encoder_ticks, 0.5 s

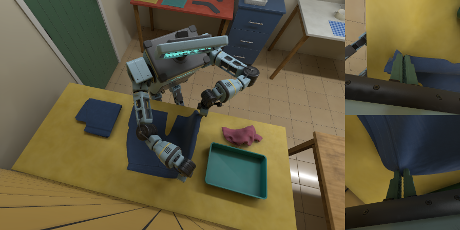R joints 95 22 -47 56 53 -104 -12, 653 -268 85, -1 0 -100, -56 83 0, 6. L joints 122 20 -90 114 95 -90 -40, 394 30 158, 0 1 -100, 72 -69 -1, 3. Torso joints 405. Base. Camera 741 -423 1126, -40 25 -88, 49 87 3
3124,2299,1511,2688,2653,859,1910,6,3434,2273,1024,3342,3132,1021,1594,3,405,0,0,2048

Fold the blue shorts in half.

3120,2320,1517,2727,2657,842,1918,7,3470,2214,1050,3346,3182,1012,1670,0,406,0,0,2048
